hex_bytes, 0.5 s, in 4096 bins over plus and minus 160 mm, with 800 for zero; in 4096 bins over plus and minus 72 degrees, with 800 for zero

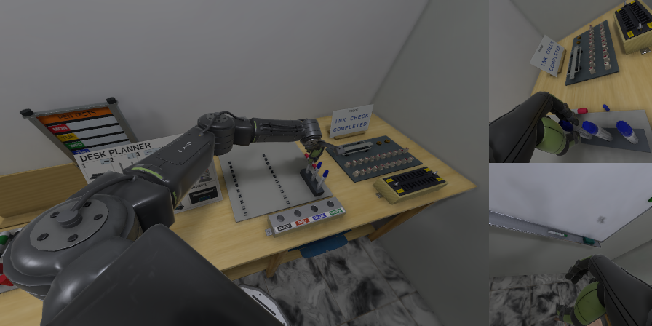R 786 241 -90, 0 100 -1, 93 -1 -36, 46, tips 15 16 124, 24 77 126, 7 77 126, -10 40 66, -22 39 60. L 282 538 503, -1 100 -1, -69 -1 -72, 7, tips 15 -35 124, 24 -56 126, 6 -58 125, -10 -40 62, -21 -40 56. Base. Head 34 48. Camera 655, 0 74 67, 100 0 0

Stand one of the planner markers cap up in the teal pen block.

8008008008008008008578008008008008008008008008008008008008008008008007F7762800800800FFF8008008008008008008008008008017F57D87FA7F97E5800800800800800
